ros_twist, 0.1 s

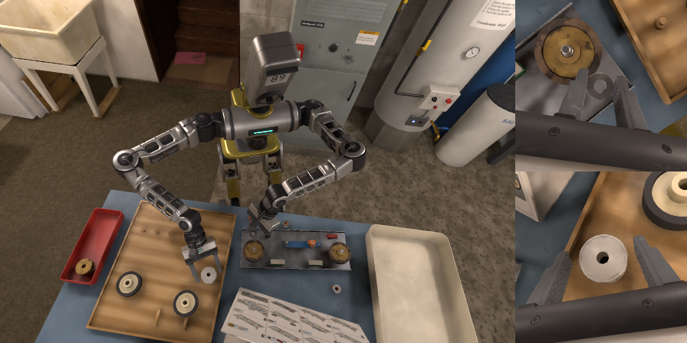R 539 -289 40, 69 13 -71, 19 -98 0, 70. L 446 -110 84, 19 -38 -90, -90 -44 0, 29. Base. Camera 776 -221 1014, -53 17 -83, 23 97 5

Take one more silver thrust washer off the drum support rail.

right_twist: {linear: {x: 0.000, y: 0.000, z: 0.000}, angular: {x: 0.00, y: 0.00, z: 0.00}}
right_gripper: {position: 0.070}
left_twist: {linear: {x: -0.216, y: 0.033, z: -0.080}, angular: {x: -0.01, y: -0.04, z: -0.45}}
left_gripper: {position: 0.017}
cmd_vel: {linear: {x: 0.000, y: 0.000}, angular: {z: 0.00}}
